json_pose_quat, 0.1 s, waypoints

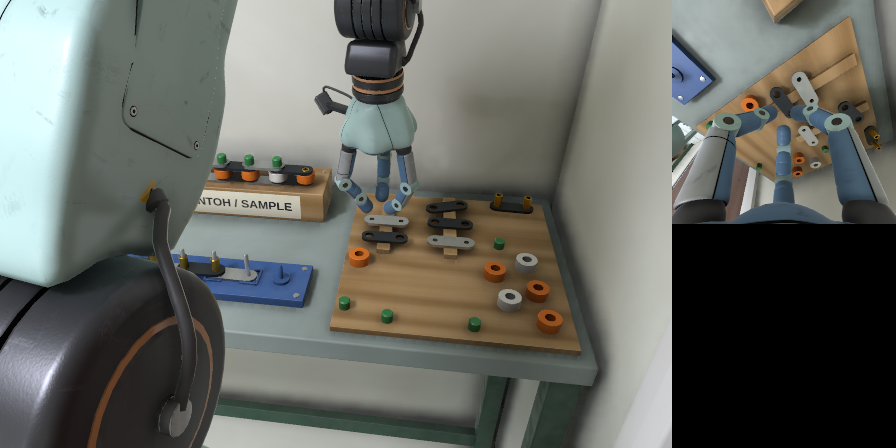R 465 -112 928, 4 -4 -100, 45 -89 5, 19, tips 0 -17 147, 15 9 147, -15 8 146. Base. Camera -169 -153 1326, 81 13 -57, 15 -99 -1
{"arm": {"position": [0.465, -0.112, 0.928], "rotation": [0.024, 0.973, 0.229, 0.017], "gripper": 0.019, "thumb": [0.000, -0.017, 0.147], "index": [0.015, 0.009, 0.147], "middle": [-0.015, 0.008, 0.146]}, "base": [0.000, 0.000, 0.000]}

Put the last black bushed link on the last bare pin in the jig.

{"arm": {"position": [0.497, -0.175, 0.925], "rotation": [0.011, 0.974, 0.228, 0.013], "index": [0.014, 0.008, 0.147], "middle": [-0.016, 0.009, 0.146]}, "base": [-0.001, 0.000, 0.000]}
